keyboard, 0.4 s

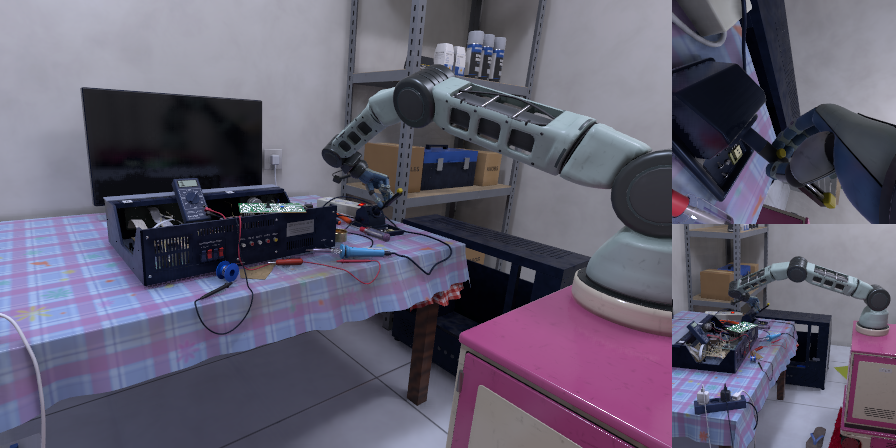R 162 254 1235, 37 77 -52, 82 -1 57, 12, tips 13 27 105, 20 52 105, 5 52 105, -9 36 47, -18 35 43. Camera 347, 1 26 97, 100 -5 0

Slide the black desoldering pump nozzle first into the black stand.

> a1 f2 w2 x12 thumb -1 -4 2 index 1 2 1 middle 0 2 1
